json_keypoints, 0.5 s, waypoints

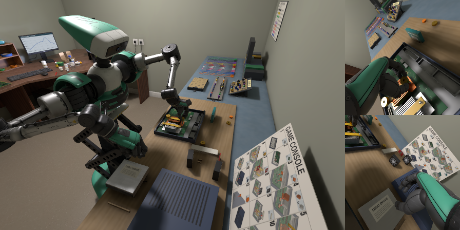R 398 -324 163, 0 0 -100, 91 42 0, 32, tips 15 23 125, 23 71 126, 6 70 126, -10 40 66, -22 39 60. L 469 87 78, 0 0 -100, -27 -96 0, 17, tips 16 -31 123, 23 -63 124, 7 -64 124, -10 -40 61, -21 -40 55. Base. Camera 698 -702 644, -29 78 -55, 94 34 -1
{"right": {"points": [398.0, -324.3, 282.8, 374.6, -335.1, 162.7, 422.0, -313.4, 162.8], "thumb": [15.2, 23.3, 124.6], "index": [23.3, 70.7, 125.9], "middle": [5.8, 70.1, 125.5], "ring": [-9.9, 40.1, 66.4], "little": [-21.6, 38.8, 59.6]}, "left": {"points": [469.1, 87.1, 198.5, 464.4, 68.9, 78.5, 474.3, 104.8, 78.4], "thumb": [15.6, -31.4, 123.5], "index": [23.3, -62.8, 124.4], "middle": [6.6, -64.4, 124.1], "ring": [-9.7, -39.9, 61.2], "little": [-20.7, -39.7, 55.2]}, "base": [0.0, 0.0, 0.000]}

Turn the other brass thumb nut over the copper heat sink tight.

{"right": {"points": [397.5, -323.8, 283.2, 374.4, -334.5, 163.1, 421.4, -313.0, 163.3], "thumb": [15.4, 23.4, 124.6], "index": [23.3, 70.6, 125.9], "middle": [5.8, 70.2, 125.5], "ring": [-9.9, 40.0, 65.9], "little": [-21.4, 38.7, 59.7]}, "left": {"points": [468.7, 89.5, 199.3, 457.4, 86.7, 79.3, 479.3, 92.1, 79.2], "thumb": [15.0, -41.5, 120.6], "index": [22.7, -59.3, 123.4], "middle": [6.5, -61.2, 123.0], "ring": [-9.6, -41.1, 57.0], "little": [-20.9, -40.3, 52.0]}}
